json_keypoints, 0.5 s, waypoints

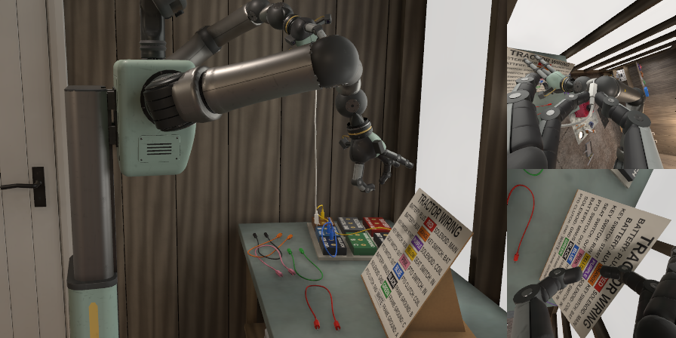R 595 -181 297, 38 3 -93, 88 29 37, 22, tips 0 -21 129, 23 103 129, 0 19 131, -23 103 129. L 509 -43 641, 30 -86 -42, -42 -51 75, 4, tips 0 13 144, 23 -78 145, 0 -9 146, -23 -89 140. Base. Camera -88 -1427 606, 27 94 -19, 96 -27 1
{"right": {"points": [549.9, -185.1, 408.3, 576.5, -186.9, 289.5, 613.3, -175.0, 304.8], "thumb": [0.0, -20.7, 128.8], "index": [23.0, 102.7, 128.9], "middle": [0.0, 18.6, 130.8], "ring": [-23.0, 102.9, 128.7]}, "left": {"points": [472.7, 59.7, 691.3, 503.5, -49.5, 650.4, 513.6, -37.2, 632.2], "thumb": [0.0, 13.0, 143.9], "index": [23.0, -78.0, 145.1], "middle": [0.0, -8.9, 146.0], "ring": [-23.0, -89.1, 140.0]}, "base": [0.0, 0.0, 0.000]}

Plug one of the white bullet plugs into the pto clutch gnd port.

{"right": {"points": [550.0, -185.4, 408.2, 576.6, -187.2, 289.4, 613.3, -175.3, 304.7], "thumb": [0.0, -21.2, 128.9], "index": [23.0, 103.2, 128.4], "middle": [0.0, 18.7, 130.8], "ring": [-23.0, 102.4, 129.0]}, "left": {"points": [415.3, -24.9, 676.2, 424.7, -134.1, 626.3, 435.2, -124.8, 612.0], "thumb": [0.0, -12.9, 129.5], "index": [23.0, -78.4, 145.0], "middle": [0.0, 28.7, 119.5], "ring": [-23.0, -89.4, 140.1]}, "base": [-0.1, 0.0, 0.000]}
